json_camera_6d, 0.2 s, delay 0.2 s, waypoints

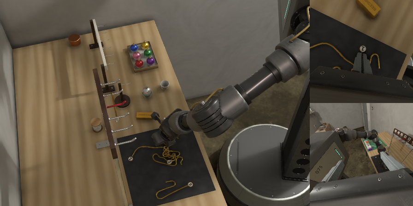R 249 -507 1386, 11 97 -24, -99 10 -6, 110. L 34 152 1727, -14 28 95, 89 -38 25, 3. Camera 1465, -5 -62 -78
{"right": {"position": [0.249, -0.507, 1.386], "rotation": [0.033, -0.242, -0.970, -0.993, 0.098, -0.058], "gripper": 0.110}, "left": {"position": [0.034, 0.152, 1.727], "rotation": [-0.431, -0.880, 0.200, 0.891, -0.381, 0.246], "gripper": 0.003}}

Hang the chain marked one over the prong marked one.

{"right": {"position": [0.249, -0.507, 1.386], "rotation": [0.033, -0.242, -0.970, -0.993, 0.098, -0.058], "gripper": 0.110}, "left": {"position": [0.033, 0.141, 1.711], "rotation": [-0.432, -0.879, 0.201, 0.891, -0.382, 0.245], "gripper": 0.000}}
